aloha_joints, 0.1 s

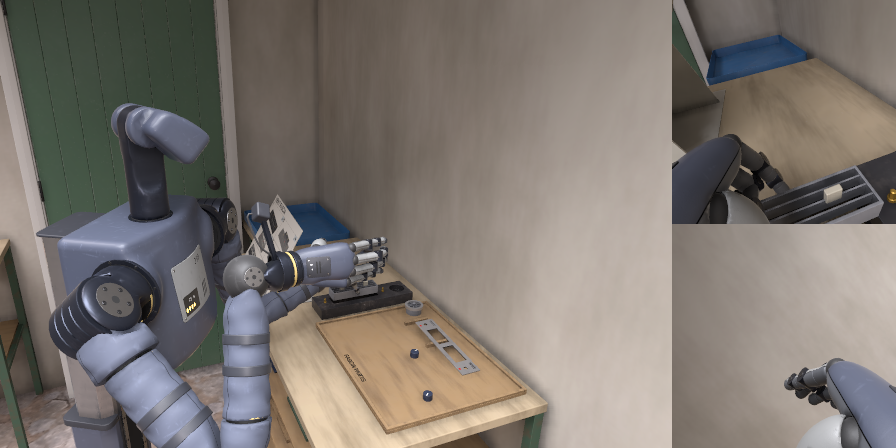R joints 44 15 -26 144 29 -80 105, 432 17 508, 21 97 -14, 98 -19 11, 96, tips 15 -12 123, 21 106 124, 4 106 125, -13 107 122, -28 104 102. L joints 5 15 44 96 -31 -76 85, 346 688 75, 33 34 -88, 53 -84 -12, 24, tips 15 -19 124, 15 -71 125, 7 -45 63, -10 -43 55, -22 -42 50. Torso joints 774. Base. Camera 555 -852 871, -16 92 -35, 98 17 0
[0.080, 0.257, 0.774, 1.682, -0.533, -1.323, 1.484, 0.25, 0.015, -0.019, 0.124, 0.015, -0.071, 0.125, 0.007, -0.045, 0.063, -0.010, -0.043, 0.055, -0.022, -0.042, 0.050, 0.765, 0.255, -0.457, 2.506, 0.499, -1.389, 1.832, 1.00, 0.015, -0.012, 0.123, 0.021, 0.106, 0.124, 0.004, 0.106, 0.125, -0.013, 0.107, 0.122, -0.028, 0.104, 0.102, 0.774, 0.000, 0.000, 0.000]

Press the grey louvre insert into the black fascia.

[0.075, 0.249, 0.775, 1.670, -0.538, -1.305, 1.495, 0.09, 0.017, -0.033, 0.122, 0.017, -0.058, 0.122, 0.007, -0.045, 0.063, -0.010, -0.043, 0.055, -0.022, -0.042, 0.050, 0.765, 0.255, -0.456, 2.507, 0.499, -1.389, 1.832, 1.00, 0.015, -0.012, 0.123, 0.021, 0.106, 0.124, 0.004, 0.106, 0.125, -0.013, 0.107, 0.122, -0.028, 0.104, 0.102, 0.774, 0.000, 0.000, 0.000]
